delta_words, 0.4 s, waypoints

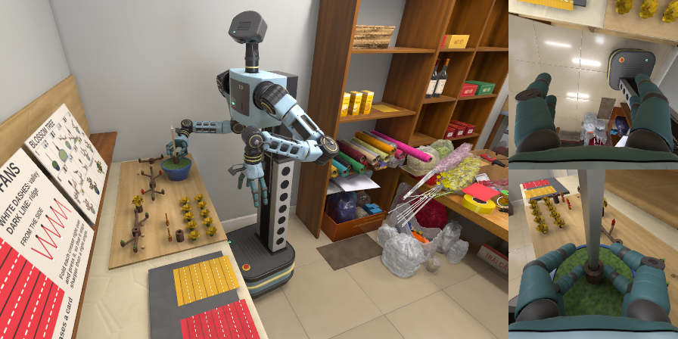R -420 609 1302, -13 43 -89, -99 1 15, 46, tips 19 -31 131, 19 31 131, -19 21 130, -19 -20 130. L 2 536 822, 0 100 0, -48 0 88, 112, tips 19 66 131, 19 -66 131, -19 -66 131, -19 66 131. Base. Camera 751, 1 47 88, 100 -2 0

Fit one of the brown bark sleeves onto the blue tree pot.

R down 2 tipaway 0 open 2i500499500m500502500r500498500 L right 0 tipaway 0 B500500500
